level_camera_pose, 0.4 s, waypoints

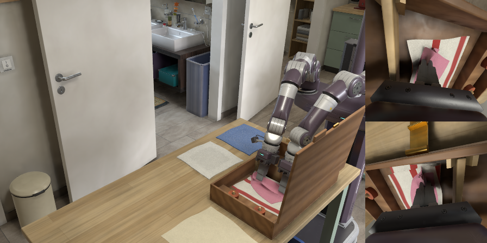R 323 919 1221, -23 95 -22, 69 31 65, 4. L 396 919 1142, -22 95 -21, -69 -31 -65, 3. Base. Camera 953, 0 47 88, 100 0 0
R581730555477595478569531565004 L599730535478595479431469435003 B500500500

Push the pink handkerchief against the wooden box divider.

R581730555478595479569531565002 L599730535478595479431469435005
